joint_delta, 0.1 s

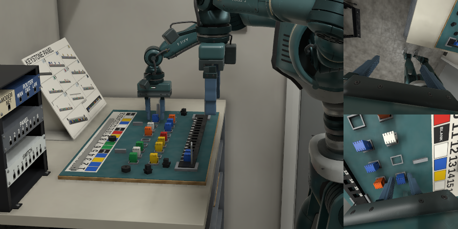R joints 88 48 -120 60 -74 63 -81, 539 -422 916, -1 0 -100, 100 0 -1, 35. L joints -10 110 29 134 117 -89 51, 292 297 1181, 0 0 -100, 0 -100 0, 110. Torso joints 500. Base. Camera 216 1381 1487, 14 -95 -30, -99 -14 -2

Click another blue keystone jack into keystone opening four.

R500500500500500500500465 B500500500
